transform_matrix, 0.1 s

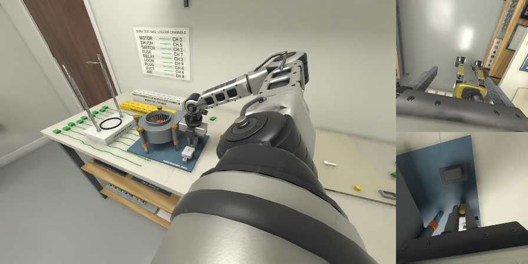R 290 -502 53, 7 0 -100, -99 -8 -7, 14. L 298 166 443, 0 0 -100, 0 -100 0, 110. Base. Head -66 38. Camera 74 -78 494, 32 -72 -61, -91 -41 0
right matrix: 0.081 -0.994 0.070 0.290 -0.997 -0.081 -0.004 -0.502 0.010 -0.070 -0.998 0.053; gripper: 0.014
left matrix: 1.000 0.001 0.002 0.298 0.001 -1.000 -0.002 0.166 0.002 0.002 -1.000 0.443; gripper: 0.110
base: 0.000 0.000 0.000
head: -1.153 0.662

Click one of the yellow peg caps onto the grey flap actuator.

right matrix: 0.083 -0.994 0.069 0.291 -0.997 -0.083 0.000 -0.501 0.006 -0.069 -0.998 0.038; gripper: 0.000
left matrix: 1.000 0.001 0.000 0.299 0.001 -1.000 -0.001 0.164 0.000 0.001 -1.000 0.442
head: -1.152 0.662
